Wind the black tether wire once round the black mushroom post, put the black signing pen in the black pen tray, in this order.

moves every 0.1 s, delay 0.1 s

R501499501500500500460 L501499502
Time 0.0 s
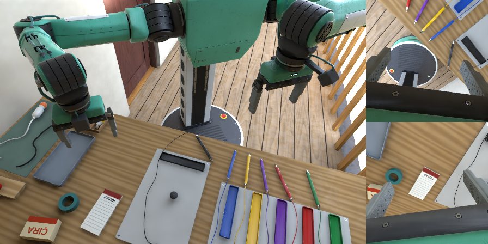C549 R439629346501600499595500532110e386594420 L558607359500600499405500468110e630567418

R507500503500494500460
R516502505500483500460
R526504507500472500460 L501499501
R534507508500464500474
R538508509500459500500
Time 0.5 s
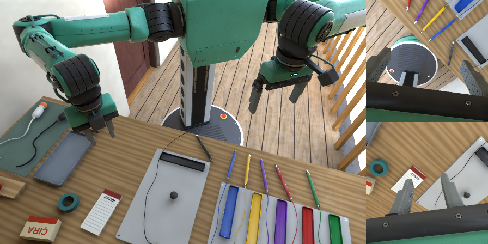C549 R447631348501600500580500560037e387592418 L558607359500600500405500468110e630567418

R540508510500457500500e512485483
R540508510500457499500e513483483
R539508510500457499500e516483481
R539510510501456500500
R540510511501456500500
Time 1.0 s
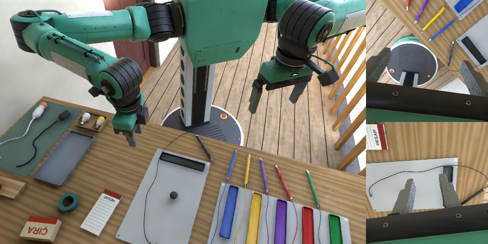C549 R469637353500600500510500600038e394584409 L558607359500600500405500468110e630567418

R540510511500457499500
R539510511500457499500e522489477
R539510510500457499500e524488477
R540510510500456499500e526490476
R539511511500456499500e527493476
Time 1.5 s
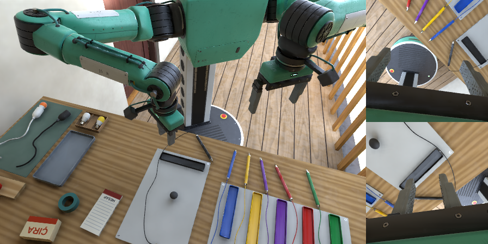C549 R490643358500600500433500574038e405578397 L558607359500600500405500468110e630567418

R538512511500457499500e528496476
R538513512500456499500e530498476
R538513512500457500500e531500476
R536515513500457500500e532502477
R534517513500458499500e530503480
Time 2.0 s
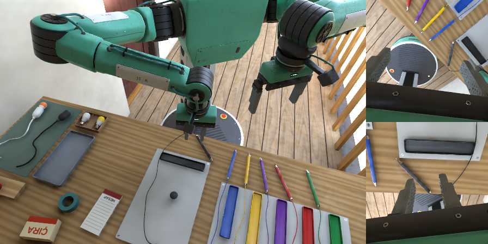C549 R511650364499600500400499499038e422575384 L558607359500600500405500468110e630567418

R527518513500467499500
R518518513500480499500
R509513510500490499500
R503505505
R501500502
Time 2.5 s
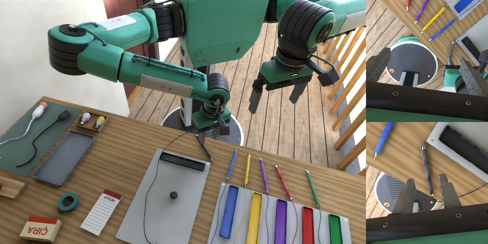C549 R522659370500600500410500456038e433578377 L558607359500600500405500468110e630567418

hold
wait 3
R501498502
hold
hold
R500501502
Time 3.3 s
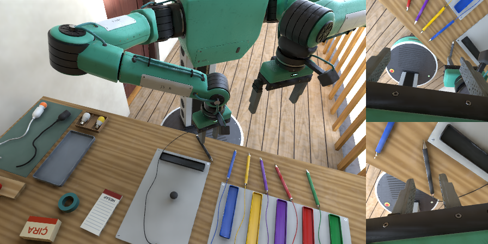C549 R522659370500600500410500457038e434578377 L558607359500600500405500468110e630567418

R498508507
R495516512
R494524514
R495527513e503512496
R497526510e504510496
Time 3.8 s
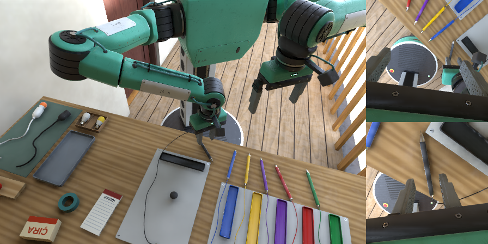C549 R520668375500600500410500457038e433581376 L558607359500600500405500468110e630567418

R499522506
R499517503
R500511501
R500505501
hold
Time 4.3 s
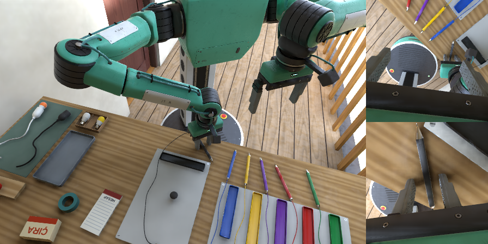C549 R519678377500600500410500457038e434586374 L558607359500600500405500468110e629567418

hold
R501499501500500501462
hold
hold
hold
R500497502499500499500
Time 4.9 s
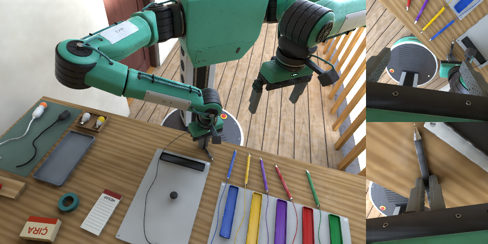C549 R519678377499600500410499457008e435586374 L558607359500600500405500468110e629567418

R500492501497500498500
R500486499495500498500
R499477497493500497500
R496469494492500496500
R491462486491500496500e477484517
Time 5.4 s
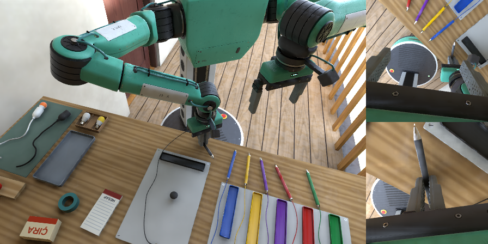C549 R519672376503600493410500457008e431584376 L558607359500600500405500468110e629567418

R486458480490500496500e473485521
R483462477492500497500e473492521
R483469476494500498500e475496519
R486477479
R490484484498500499500
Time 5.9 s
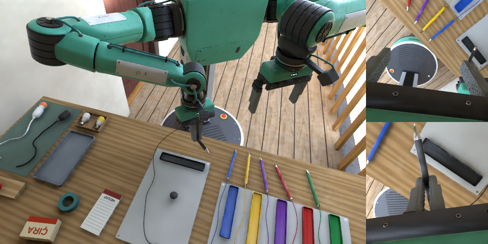C549 R511652365510597478410500457008e416578387 L558607359500600500405500468110e630567418

R495492492
R499497499
hold
hold
hold
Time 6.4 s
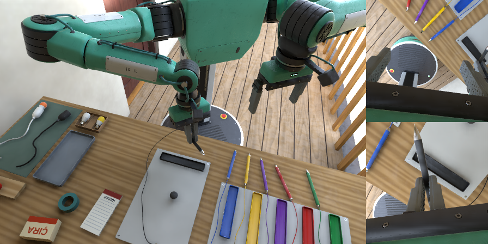C549 R508648360511597477410500457008e413578390 L558607359500600500405500468110e630567418

hold
R495488497499498500500
R490476492497496499500
R485467486496494498500
R482463479495493497500 L500499502
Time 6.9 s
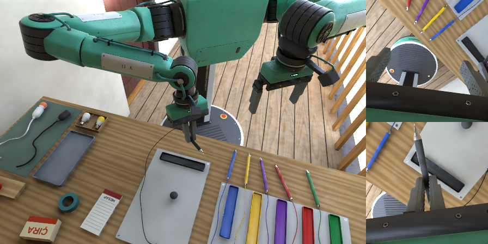C549 R506643358513596475411500454008e410579393 L558607359500600500405500468110e630567418

R488470467494494496500e489501511
R497482456493496496500e502498499
R511496453493498497500e514497486
R522508455494499497500e522498478
R528520462494500497500e526501475
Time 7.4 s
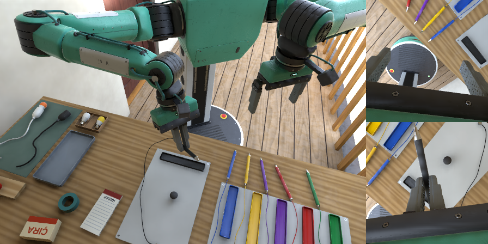C549 R502631338521592467416500446008e407579395 L558607359500600500405500468110e630567418

R528530471495500497500e525506476
R526539479495500497500e523511478
R523544483495500497500e523514479
R519546482496500497500e520517481
R514544479496500497500e520519482
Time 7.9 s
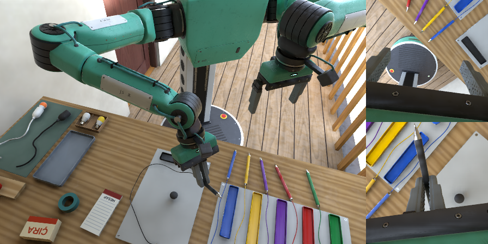C549 R516649322526587459416500446008e420582383 L558607359500600500405500468110e630567418

R504536471496502497500
R493525464496505498500
R476512462496515498500
R462502465496526499500
R452498474497533500500e498502501
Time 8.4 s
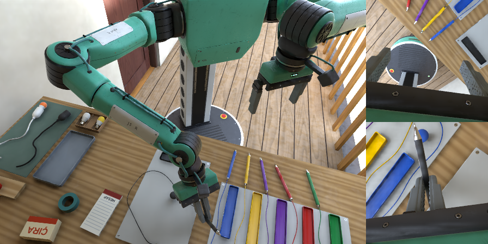C549 R514666304525583451411500455008e426590378 L558607359500600500405500468110e630567418

R447498483498536500500e497499502
R446497494499539501500
R446497505500542501500
R449497517500542501500
R452497527499542501500
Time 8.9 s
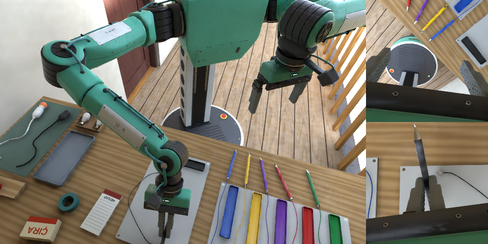C549 R486665296487582445403500522008e423590380 L558607359500600500405500468110e630567418

R458497536499542501500e498497502
R466498543500542501500
R476498549501542500500
R486499554502542499500
R497500557502539498500
